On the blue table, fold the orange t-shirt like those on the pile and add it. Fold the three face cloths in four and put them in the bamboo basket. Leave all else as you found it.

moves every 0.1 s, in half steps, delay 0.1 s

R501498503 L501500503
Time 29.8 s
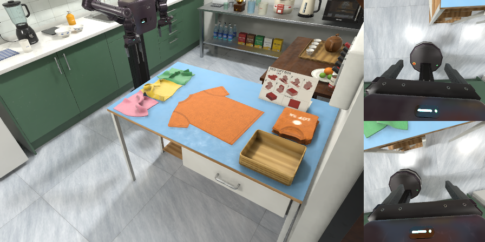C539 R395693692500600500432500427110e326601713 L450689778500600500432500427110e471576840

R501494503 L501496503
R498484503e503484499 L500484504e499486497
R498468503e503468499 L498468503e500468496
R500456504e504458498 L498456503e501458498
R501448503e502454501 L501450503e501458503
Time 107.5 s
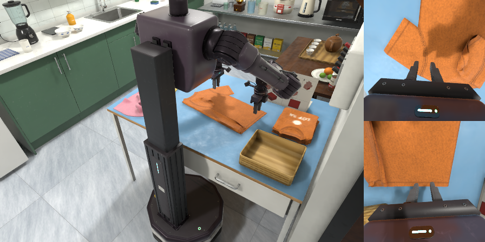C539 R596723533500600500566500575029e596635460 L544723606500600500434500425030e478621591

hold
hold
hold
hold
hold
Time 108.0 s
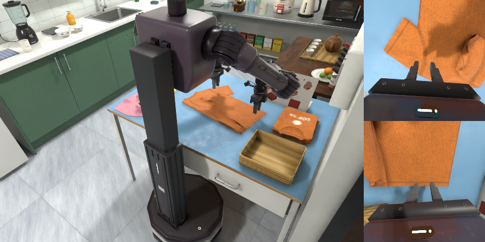C539 R596723533500600500566500575029e596635460 L543723606500600500434500425030e478621591

hold
hold
hold
hold
R498498499 L498498499
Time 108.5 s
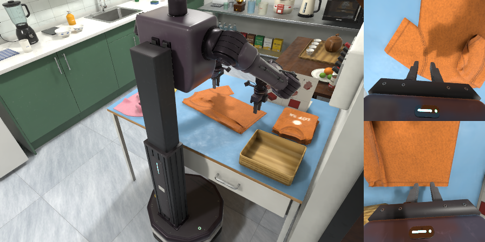C539 R596723533500600500566500575029e596635460 L543723606501600500434500425030e478621591

Re501506506 Le504506500
R498496499e504514505 L498496499e501512503
R498496499e505520503 Le499516506
Re506524506 Le497518508
Re506526506 Le497522508
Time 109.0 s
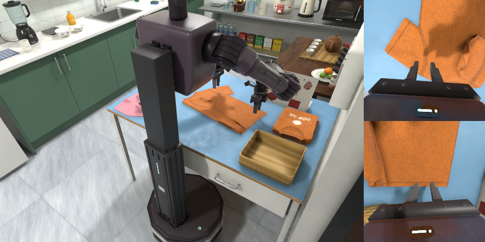C539 R596722533500600501566500575029e597639460 L544723606501600500434501425030e476624593

Re507526504 Le499522506
Re510516506 Le501520506
R498498499e515506509 L497500498e502518504
R498500499e515500509 Le503514502
Re509498508
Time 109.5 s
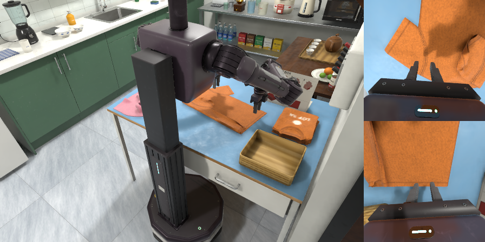C539 R596722533500600501566499575029e600642460 L543723606500600500434500425030e474628595

hold
hold
hold
hold
R503500502 L507500504500502500500
R511500505500502500504e504490512 L517500511500502500505
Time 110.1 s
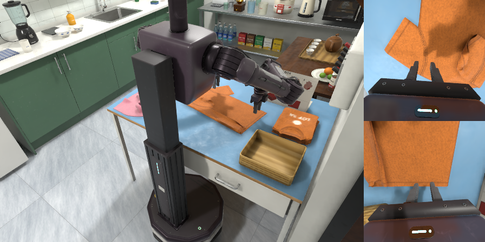C539 R596723533500600500566500575029e601642461 L544723607500600500434500425030e475629595

R516500508500504500500e507486516 L526500516500504500500
R523502509500506500507e506486518 L532502520500506500509
R523504512500506500500e505484522 L536504522500506500500
R521506511500506500500e506482525 L535506524500506500514
R520508513500506500500e504486524 L530508523502506501500
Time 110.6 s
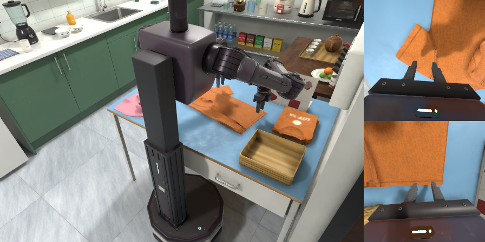C539 R602724536500600500570500572036e603637464 L553724613500600499430499429044e489628589

R519508512500506500500e500492523 L527508521502506501500
R510504506 L516502512501504498500
R500502500501502498503 Le517514480
L492498497
Le505516489
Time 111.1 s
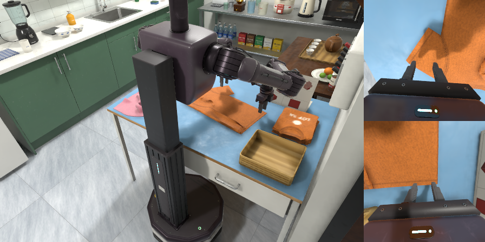C539 R605725538500600500572500569036e603636466 L558726616500600500428500431044e497630582

Le504516490
hold
R498498499 Le499514494
Le497518493
Le497518493
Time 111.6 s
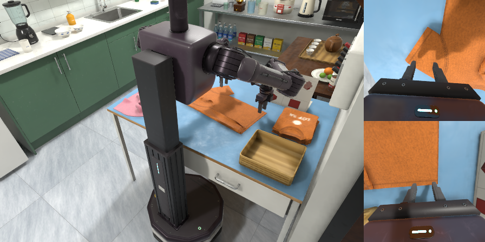C539 R605725538500600500572500569039e603636466 L558726616500600500428500431044e495635581

Le498516492
R498498499 Le495518492
Le496520491
Le497522489
Le497524486
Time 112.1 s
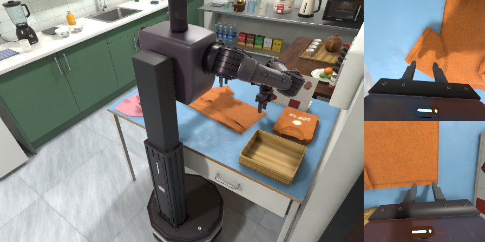C539 R605725538500600500572500569039e603636466 L558726616500600500428500431044e491641580

Le495526485
Le496526483
Le495526481
Le498526477
Le498526477
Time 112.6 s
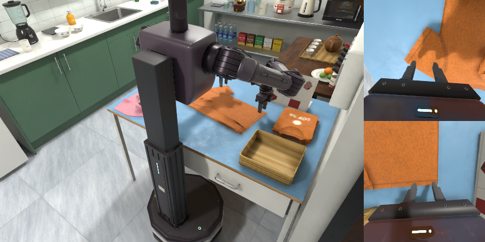C539 R605725538500600500572500569039e603636466 L558726616500600500428500431044e489650575

Le499526476
Le499524476
R500500500 L500500500e503514480
R506508506e499492521 L511506509500502500500e514488500
R510516511500502500500e499488528 L518514516e526464519
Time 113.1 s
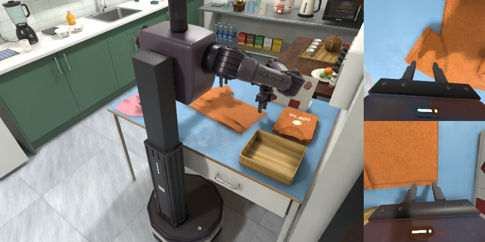C539 R605726538500600500572500569039e603636468 L559726616500600499428499431044e489655569

R512518512 L519520519
R507520507 L512520515
R502516504500500500500 L506514509
R500510500 L502508504
R499504502
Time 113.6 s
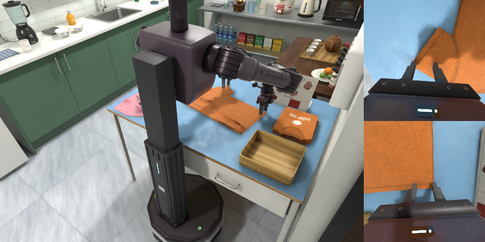C539 R608731540500600500573500569039e602636471 L563732620500600499427499431044e495646573

R497500501
L495498497
hold
hold
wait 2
L493496496
